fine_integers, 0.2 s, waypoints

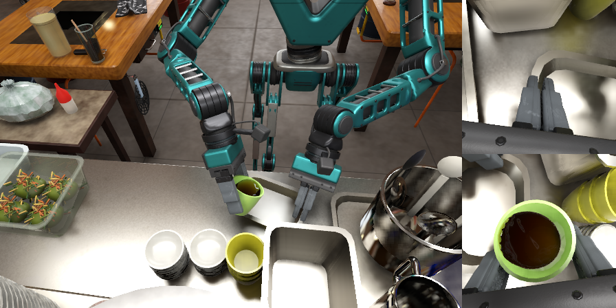R 626 -164 82, 48 31 -82, 88 -15 46, 69. L 620 -32 30, 60 -23 -77, -34 -94 1, 6. Camera 934 -116 591, -64 -12 -76, -13 99 -5
62615,-16366,8219,21227,19758,8999,6888,62042,-3216,3047,27989,-4828,10056,623

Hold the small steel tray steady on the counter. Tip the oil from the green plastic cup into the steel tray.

63093,-15881,8300,19575,20721,9149,6519,62056,-3200,2998,28068,-4932,10116,405
